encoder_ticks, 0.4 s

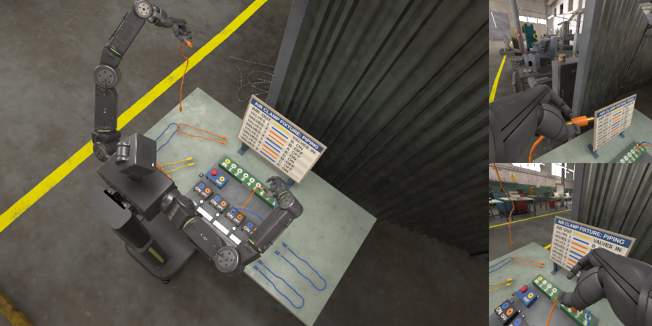R joints 37 112 -25 94 150 -76 -9, 372 -421 435, -15 55 -82, 97 26 0, 14, tips 12 21 104, 13 58 105, 6 36 63, -9 34 55, -18 33 50. L joints 144 26 -127 36 163 -81 20, 565 179 679, -11 -70 -71, -99 16 0, 2, tips 11 -29 104, 13 -49 106, 5 -38 52, -9 -36 47, -19 -35 42. Torso joints 812. Base. Camera -124 -540 1652, 38 19 -90, 62 -78 10
2473,3328,1766,3121,3760,1188,1946,14,12,21,104,13,58,105,6,36,63,-9,34,55,-18,33,50,3688,2342,604,2457,3907,1126,2277,2,11,-29,104,13,-49,106,5,-38,52,-9,-36,47,-19,-35,42,812,0,0,2048

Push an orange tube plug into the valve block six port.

2473,3328,1766,3121,3760,1188,1946,14,12,21,104,13,59,105,6,36,63,-9,34,55,-18,33,49,3688,2342,604,2457,3907,1126,2277,0,16,-57,92,18,-23,92,5,-38,52,-9,-36,47,-18,-35,42,812,0,0,2048
